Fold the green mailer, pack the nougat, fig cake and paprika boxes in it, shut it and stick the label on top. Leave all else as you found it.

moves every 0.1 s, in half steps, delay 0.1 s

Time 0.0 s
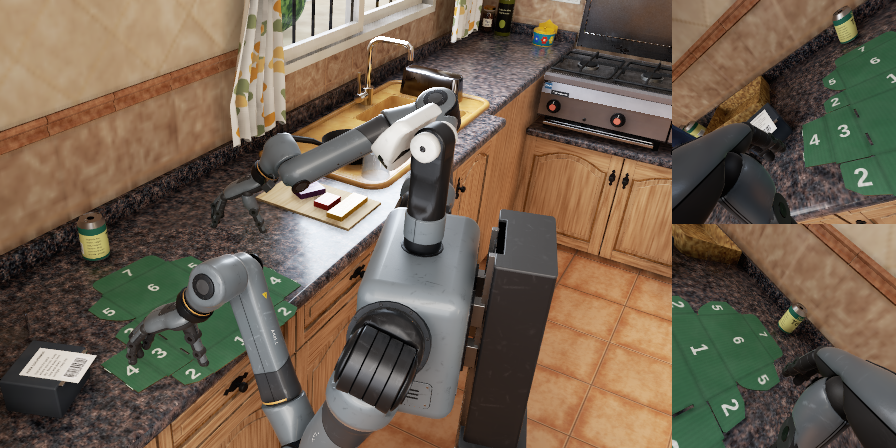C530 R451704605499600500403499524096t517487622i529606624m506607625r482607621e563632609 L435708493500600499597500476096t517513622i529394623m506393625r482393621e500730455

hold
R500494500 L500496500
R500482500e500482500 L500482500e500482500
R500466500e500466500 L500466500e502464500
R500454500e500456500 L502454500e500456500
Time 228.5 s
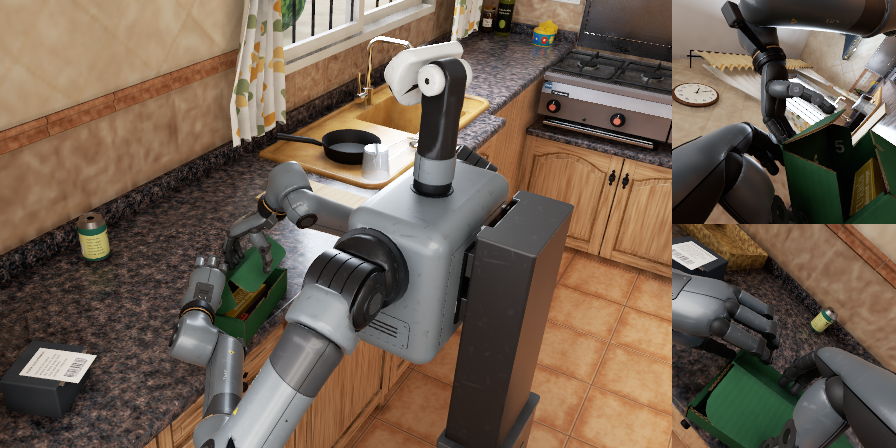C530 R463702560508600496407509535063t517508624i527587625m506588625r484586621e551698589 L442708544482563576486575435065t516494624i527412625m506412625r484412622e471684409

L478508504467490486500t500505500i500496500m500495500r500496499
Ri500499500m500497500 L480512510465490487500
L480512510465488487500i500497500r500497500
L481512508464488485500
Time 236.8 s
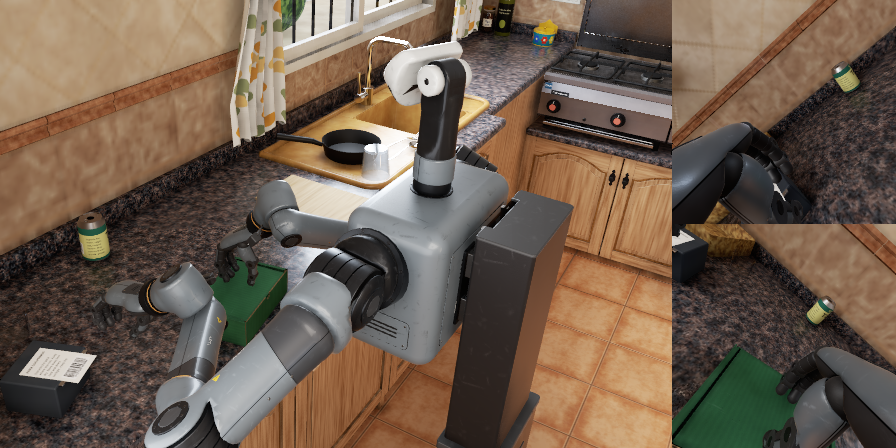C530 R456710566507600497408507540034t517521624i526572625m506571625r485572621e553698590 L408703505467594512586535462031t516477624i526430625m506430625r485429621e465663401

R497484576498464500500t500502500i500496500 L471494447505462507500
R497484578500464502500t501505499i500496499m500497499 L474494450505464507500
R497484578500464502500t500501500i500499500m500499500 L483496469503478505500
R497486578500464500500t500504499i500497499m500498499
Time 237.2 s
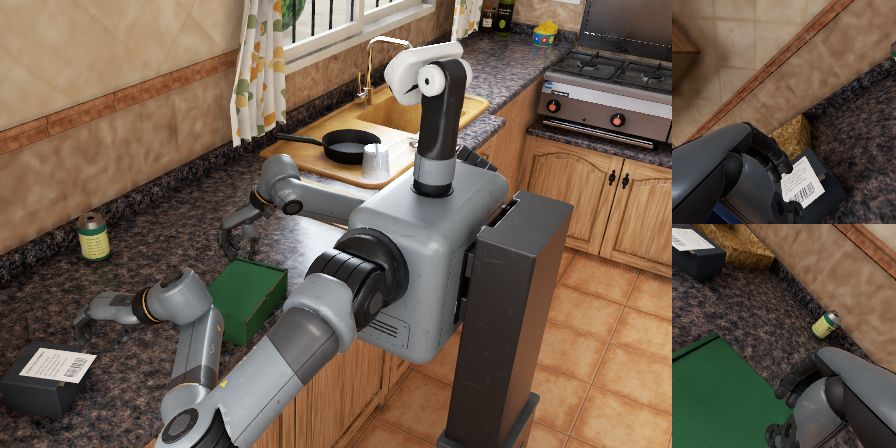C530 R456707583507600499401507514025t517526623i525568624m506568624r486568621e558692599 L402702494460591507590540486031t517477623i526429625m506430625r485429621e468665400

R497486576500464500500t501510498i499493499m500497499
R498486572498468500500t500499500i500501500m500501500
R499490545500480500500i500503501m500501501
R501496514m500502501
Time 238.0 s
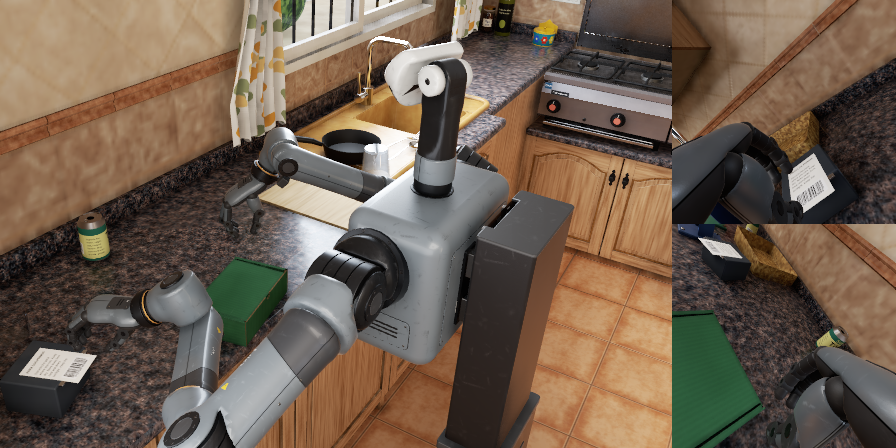C530 R455703599507600501401507488026t517526623i525568625m506568625r486568621e559686604 L402702494459591506590541487031t517477623i526429625m506430625r485429621e468666400

R498502500
R498502500
L500500500
hold
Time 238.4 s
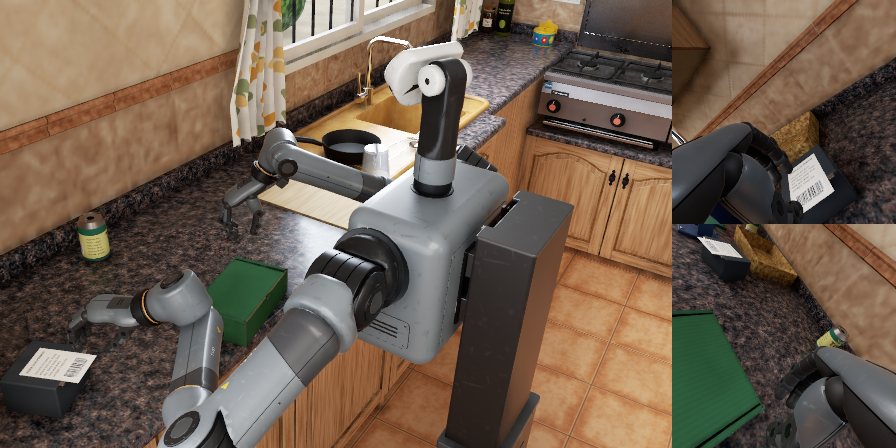C530 R455704599507600501401507488026t517526623i525568625m506568625r486568621e559686604 L402702494459591506590541487031t517477623i526429625m506430625r485429621e468666400

hold
R514508467500510512500t500494501i501506500m500506500r499506500 L500512500500500512500
R525514434503518524500t500489501i501511500m500511500r499511500 L502522502502500522500
R532514418504522528500t500489500i501511500m500511500r499511500 L506526501506500527500
R532512418502522528500 L506524499506500529500
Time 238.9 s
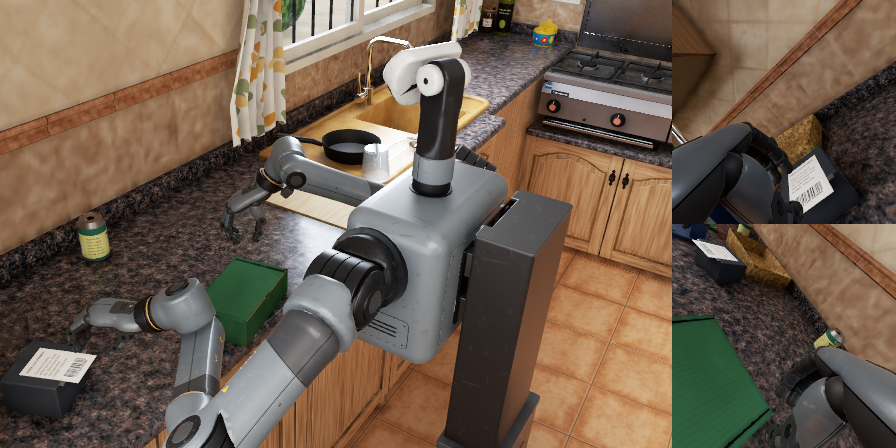C530 R459706588493600502400494499044t517517624i526577625m506577625r485577621e569693598 L402705494448585507584553488031t517477623i526429625m506430625r485429621e470670400

R530514416501522526500 L502528500504498528500e513528505
R529516419501522526500 L500530502504498528500
R529516421504522528500 L499528504504500528500
R529518421504520528500t500498500i500501500m500501500r500501500 L500528502504500528500
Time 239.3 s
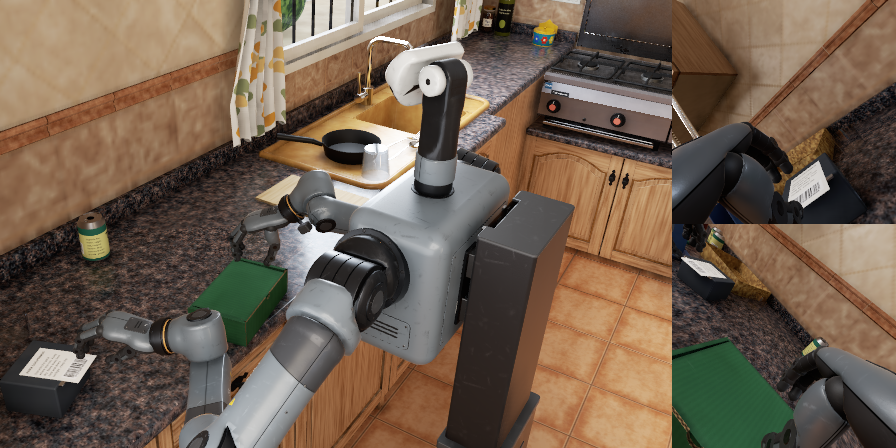C530 R464709573476597505404476513049t517514623i527580625m506580625r484580621e582703583 L402710495433573509573568490031t517477623i526429625m506430625r485429621e473677402

R526524425503518524500 L498528500506500527500
R520536435502516520500 L494532501506500527500
R505548456502510512500 L487534505503500526500
R494552479 L481534506503500524500
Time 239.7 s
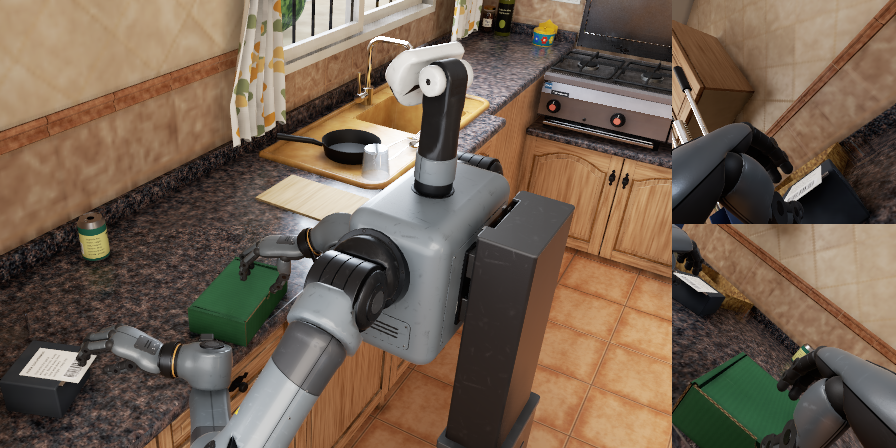C530 R469714558461592511412460525052t517512623i527581625m506581625r484581621e592708567 L401716495419557511557582492031t517477623i526429625m506430625r485429621e475684406

R485536497 L477526507502500518500
R481514508 L476516505502500510500
R474502513 L478506502501500504500
R470500514 L482502502t500497500i500504500m500503500r500503500
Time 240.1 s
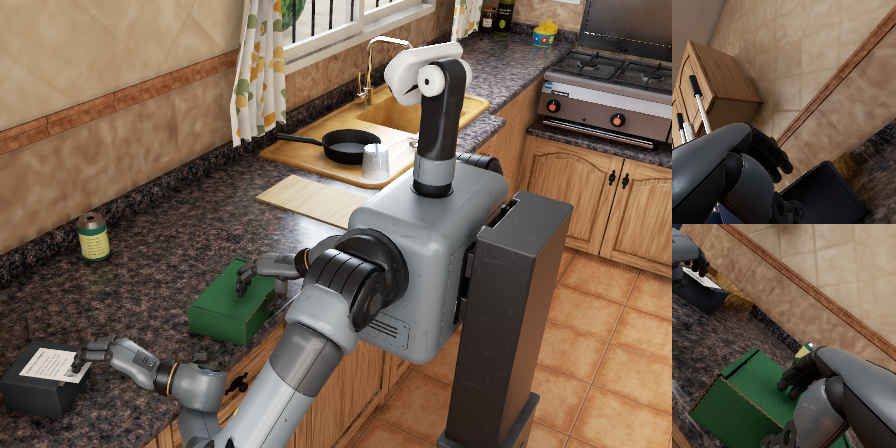C530 R464721558461591511412459525053t517511623i527581625m506581625r484581621e589709566 L395720496413547511547588494031t517477623i526429625m506430625r485429621e474687410

R464498515 L488500502t500495500i499506500m500505500r500505500
R463500518t500503500 Li499506500m500505500
R463500520 L498500500t500496500i499506500m500506500r500505500
R467500517t500504501 Lt500497500i499506500m500505500r500505500
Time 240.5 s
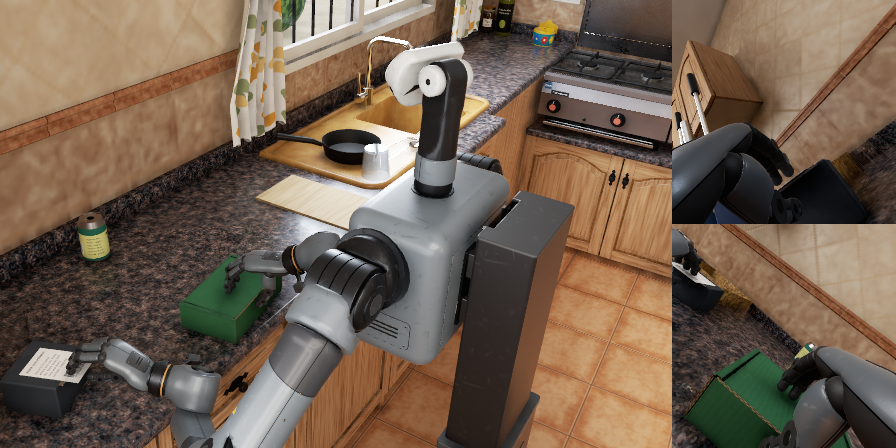C530 R458720560461591511412460525054t517511623i527581625m506581625r484581621e582710568 L394720496413547511547588493022t517473623i525435625m506434625r486434621e473687411

R480500510 Lt500497500i499506500m500506500r500505500
Rt500503500 Lt500496500i499507499m500506499r500505500
Lt500496500i500502499m500506499r500505500
Lt500496500m500500499r500505500
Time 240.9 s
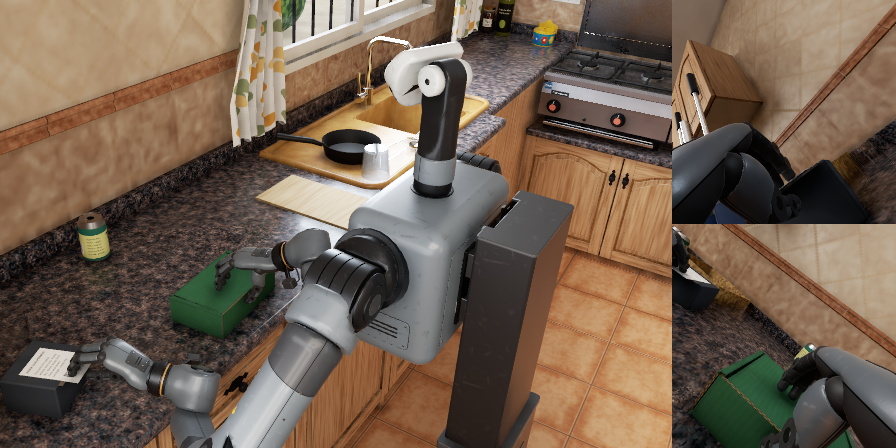C530 R454720562461591511412459525052t517512624i527581625m506581625r484581621e579710569 L394720496413547511547588494012t517469623i525441625m506440625r486439621e473687410

Lt500496500m500499500r500505500
Rt499502500 Lt500496500r500505500
Lt500496500r500501500
Lt500496500i500500501r500500499
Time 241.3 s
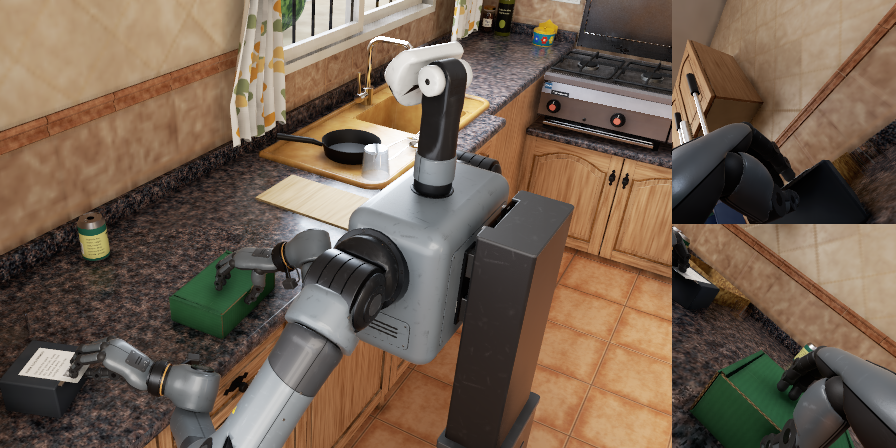C530 R454720562461591511412459525052t517513624i527581625m506581625r484581621e579710569 L394720496413547511547588493008t517465623i525440625m506440625r487443622e473687410

Lt500496500i500500501r500500499
Lt500496500i500501500
Lt500496500i500501499
R506486501 Lt500498499i500505498m500502499
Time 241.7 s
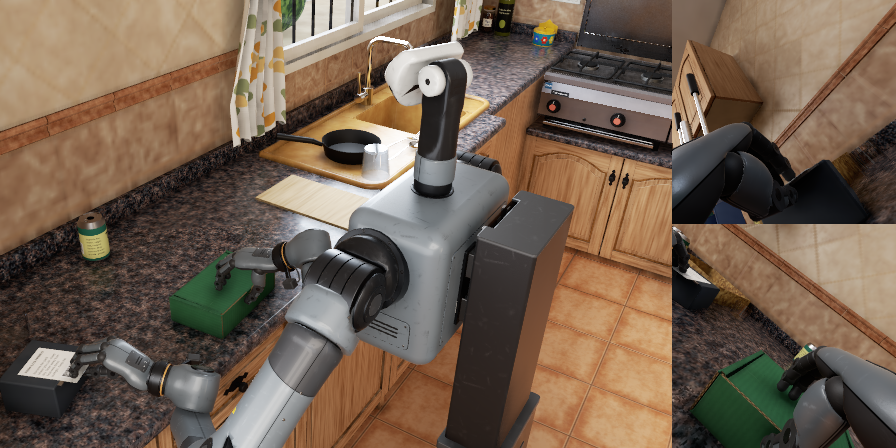C530 R454720562461591511412459525051t517513624i527581625m506581625r484581621e579710569 L394720496413547511547588493003t517460624i525440625m506439625r486442621e473687410

R516464501i500499500m500499500r500499500 Lt500496498i499507498m500503499
R516450519499494494500t500500499i499493500m500493500r501493500
R509446547497488486500t500499500i499488500m500488500r501488500e481476567
R503458567498482478500t500502500i500499500m500499500r500495500
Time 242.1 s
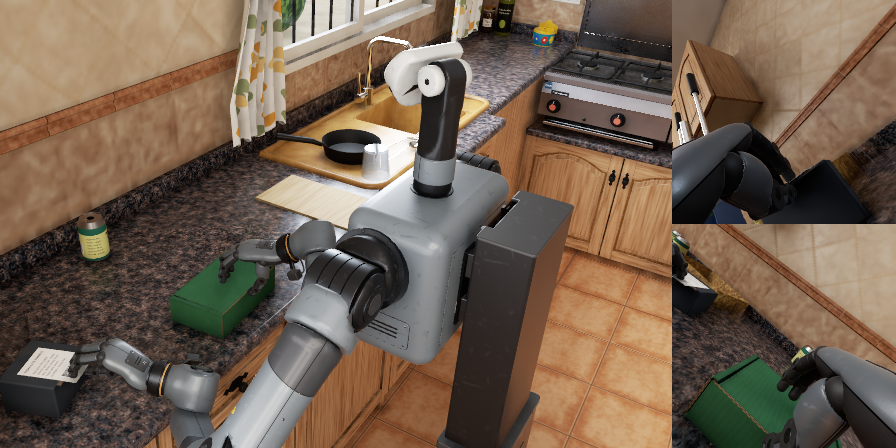C530 R457711567465593509409463522045t516514623i526575625m506575625r485575621e578708576 L393720496413547511547588494001t517459623i525441625m506440625r486442621e473687411

R499474576499478474500t501509499i500499499m500500499r500497500 Lt500496498
R497482576498476472500t500503500i500496500m500496500r500497500 Lt501495498i499506498r500502499
R497486574498474472500t500504500i499495500m500495500 Lt501494498i499507498m500503499
R497488574496474472500t500503500i500496500 Lt501493498
